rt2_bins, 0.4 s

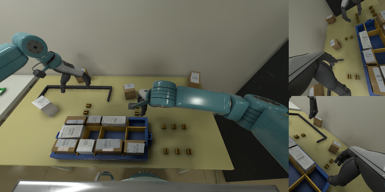R 410 21 157, -12 19 -97, 98 16 -9, 46, tips 15 16 124, 21 77 126, 4 77 125. L 487 326 204, -16 26 -95, -58 76 31, 89, tips 15 5 124, 21 -99 126, 4 -99 125. Base. Head 1 52. Camera 125 1 611, 62 1 -79, 2 -100 0

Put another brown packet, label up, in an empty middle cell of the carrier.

0 141 57 141 115 140 149 133 128 128 128 128 128 128 128 128 128 162 63 105 123 102 102 18 128 128 128 128 128 128 128 128 128 128 128 128 128 128
